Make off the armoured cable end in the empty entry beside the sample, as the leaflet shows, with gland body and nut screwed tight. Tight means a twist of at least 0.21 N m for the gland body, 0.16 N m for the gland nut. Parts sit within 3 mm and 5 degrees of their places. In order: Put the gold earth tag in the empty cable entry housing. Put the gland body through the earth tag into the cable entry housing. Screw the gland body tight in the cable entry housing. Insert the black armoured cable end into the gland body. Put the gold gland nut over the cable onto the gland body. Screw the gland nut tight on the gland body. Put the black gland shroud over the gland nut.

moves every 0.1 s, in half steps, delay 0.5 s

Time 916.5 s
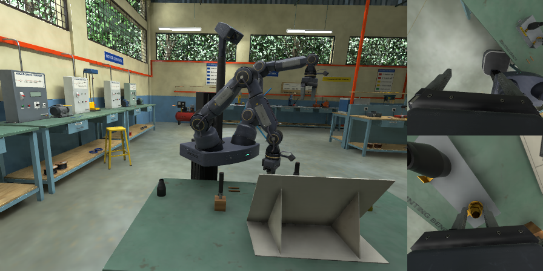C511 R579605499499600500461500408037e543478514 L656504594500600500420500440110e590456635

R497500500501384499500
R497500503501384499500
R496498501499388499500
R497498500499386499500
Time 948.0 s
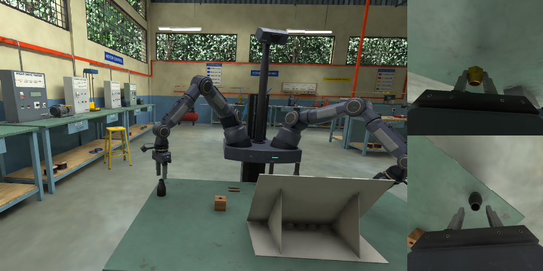C511 R447602506500600500437500578050e493488537 L690611485473587540417500444034e683509517

L399432516500502500500
L399434516500502500500
L401434516501504501500
L400432514
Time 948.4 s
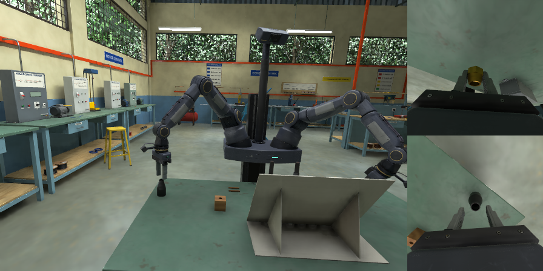C511 R447602506500600500437500578050e493488537 L676602487473588540417500445034e677497519

L397430514e469458525
L399432516500502500500
L400434514
L400436514501502501500
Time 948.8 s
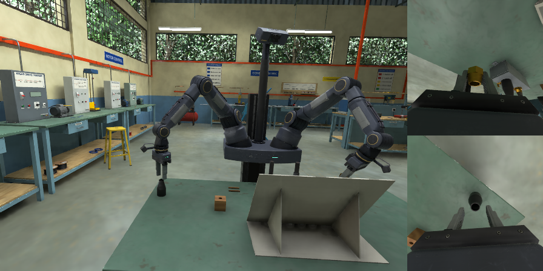C511 R446602506500600500437500578050e493488537 L654588490475588541416500446034e668484524

L399434516501504501500
L399440516
L391454517499502501500
L387472518
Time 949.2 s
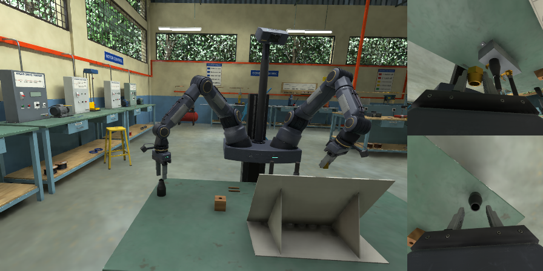C511 R446602506500600500437500578050e493488537 L632573493475588541415501448034e660474530

L382494518501502501500
L386510517
L403522515499502501500
L424526512499502501500
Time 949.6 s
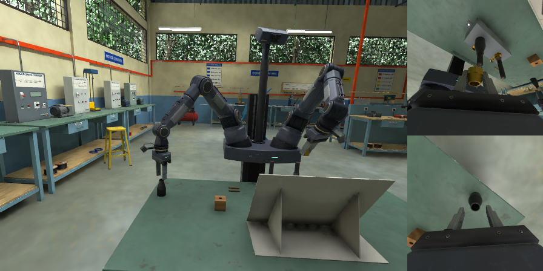C511 R446602506500600500437500578050e493488537 L608561496476588542414500449034e651470533

L459528508
L488528505
L503518503
hold
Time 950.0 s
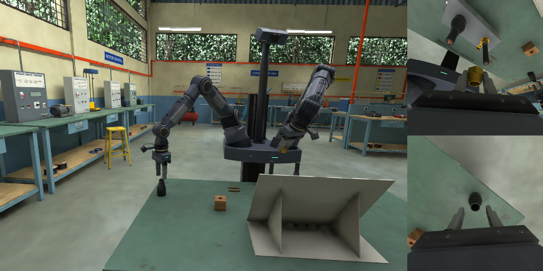C511 R446603506500600500437500578050e493488537 L584562499477588542413501451034e639472529

hold
hold
hold
hold
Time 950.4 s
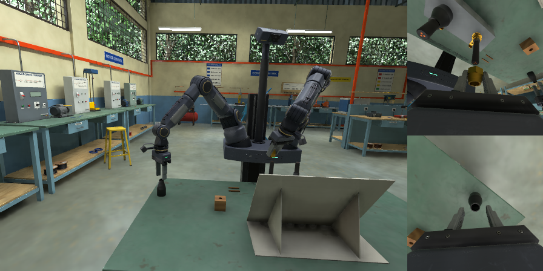C511 R446602506500600500437500578050e493488537 L578568500476587543413500451034e635475526

hold
hold
L504498502
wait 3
L503510500
L504522499
L504530499
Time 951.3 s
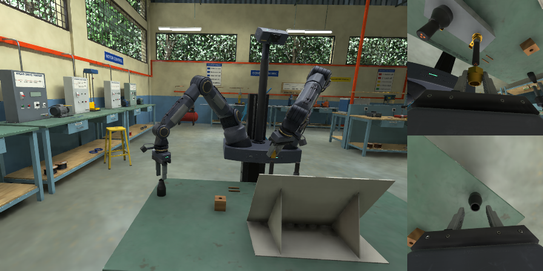C511 R446602506500600500437500578050e493488537 L579568500476587543413500451034e635475526

L504534502
L503536503
L503536503
L503538500
L503542500
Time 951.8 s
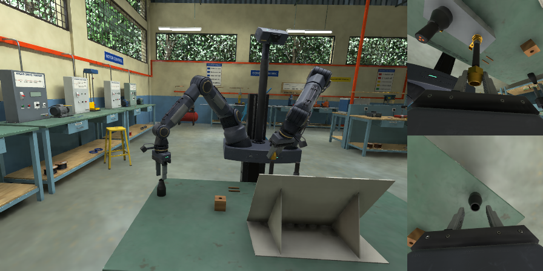C511 R446602506500600500437500578050e493488537 L579571499476587543413500451034e635477524

L501546501
L503550503
L503552503
L503550500
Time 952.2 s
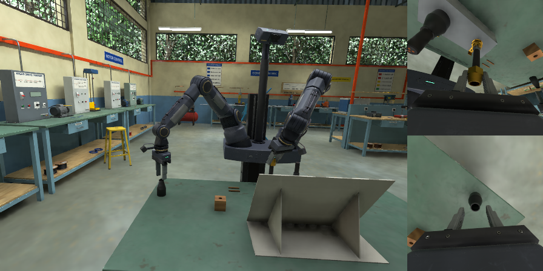C511 R446602506500600500437500578050e493488537 L579580500476587543413500451034e633481521

L503542500
L501530501
L501516501
hold
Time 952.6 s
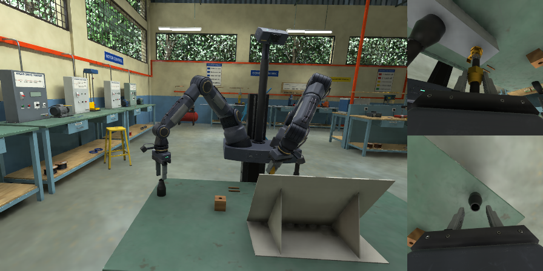C511 R446602506500600500437500578050e493488537 L579590500476587543413500451034e631486516

hold
hold
hold
L501504501
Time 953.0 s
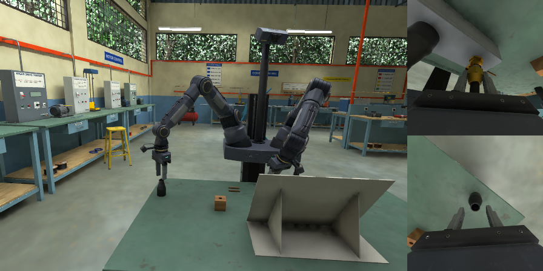C511 R446602506500600500437500578050e493488537 L579599499476587543413500451034e630491513

L501510504
L501514504
L501514501
hold
L503500503
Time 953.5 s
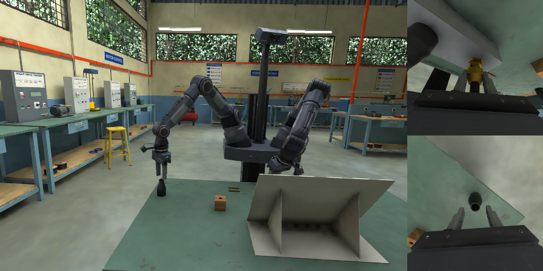C511 R446602506500600500437500578050e493488537 L579600499476587543413500451034e630491513

hold
hold
L503500503500546500500
L505500503500594500500
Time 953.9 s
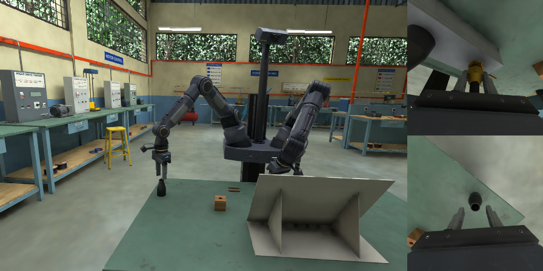C511 R446602506500600500437500578050e493488537 L579602500476587543413500451034e630493512

L505500503499612501500
L504500502499612501500
L506500500500612500500
L506500500500610500500
L504500499500612500500
L504500499500610500500e463492522
